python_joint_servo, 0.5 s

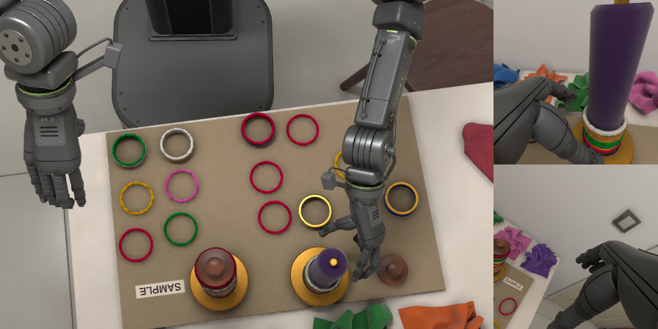R joints 132 28 -115 96 -88 67 -113, 563 -80 469, 0 0 -100, 100 0 0, 81, tips 13 -10 103, 18 89 104, 3 90 105, -11 90 102, -24 88 86. L joints 24 40 -32 81 23 -34 78, 635 297 98, 41 -47 -78, -81 -59 -7, 81, tips 13 8 104, 20 -87 105, 5 -87 105, -8 -34 52, -18 -33 47. Torso joints 797. Camera 802 122 1370, -25 1 -97, 2 100 1
right.servo_j([2.302, 0.484, -2.006, 1.680, -1.536, 1.171, -1.969])
right.gripper.move(0.081)
right.move_thumb(0.013, -0.010, 0.103)
right.move_index(0.018, 0.089, 0.104)
right.move_middle(0.003, 0.090, 0.105)
right.move_ring(-0.011, 0.090, 0.102)
right.move_little(-0.024, 0.088, 0.086)
left.servo_j([0.425, 0.696, -0.552, 1.406, 0.409, -0.601, 1.356])
left.gripper.move(0.081)
left.move_thumb(0.013, 0.008, 0.104)
left.move_index(0.020, -0.087, 0.105)
left.move_middle(0.005, -0.087, 0.105)
left.move_ring(-0.008, -0.034, 0.052)
left.move_little(-0.018, -0.033, 0.047)
torso.move(0.797)

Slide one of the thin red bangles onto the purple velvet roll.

right.servo_j([2.300, 0.483, -2.007, 1.679, -1.537, 1.169, -1.969])
left.servo_j([0.028, 0.863, -0.443, 1.759, 0.296, -0.518, 1.486])
left.move_middle(0.005, -0.088, 0.105)
left.move_ring(-0.008, -0.034, 0.055)
left.move_little(-0.018, -0.033, 0.049)
